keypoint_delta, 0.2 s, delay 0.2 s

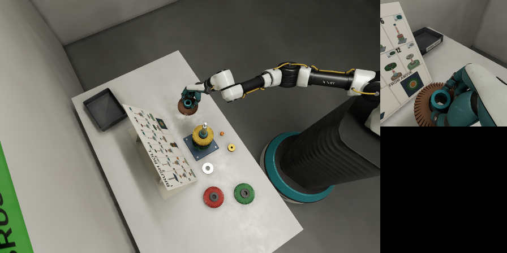R 14 966 502, -29 87 -41, -82 0 58, 23, tips 16 20 124, 14 72 125, 6 45 63, -10 42 56, -22 42 51. Base. Camera 1145, 2 93 37, 100 -2 0

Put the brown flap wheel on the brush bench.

R528594524465500520496500512t502518496i503482496m500499501r500500500l500500500 B500500500
